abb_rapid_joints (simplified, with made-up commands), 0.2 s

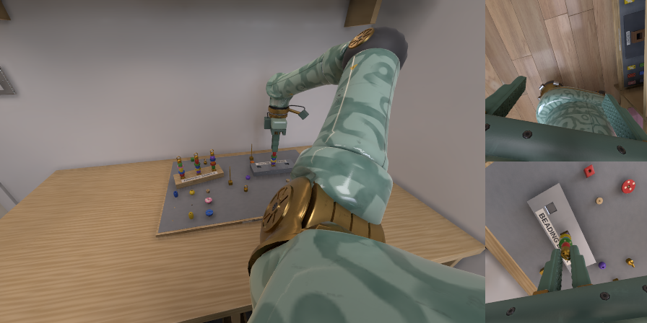R joints 41 129 -67 83 154 -79 142, 201 -715 965, 0 0 -100, -25 97 0, 13. L joints 9 -1 -16 98 37 -117 55, 384 147 582, 0 0 -100, 0 -100 0, 110. Torso joints 230. Base. Head -74 32. Camera 140 -86 1286, 24 -82 -53, -96 -28 0
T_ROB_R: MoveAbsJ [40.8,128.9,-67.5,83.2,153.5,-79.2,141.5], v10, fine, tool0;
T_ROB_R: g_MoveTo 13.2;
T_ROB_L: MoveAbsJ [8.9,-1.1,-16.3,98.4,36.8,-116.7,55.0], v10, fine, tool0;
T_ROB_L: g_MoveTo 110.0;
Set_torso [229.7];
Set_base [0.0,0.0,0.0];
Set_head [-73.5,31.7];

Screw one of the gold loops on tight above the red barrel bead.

T_ROB_R: MoveAbsJ [37.7,129.8,-67.7,83.4,155.8,-77.0,149.3], v80, fine, tool0;
T_ROB_R: g_MoveTo 24.7;
Set_head [-73.4,31.7];
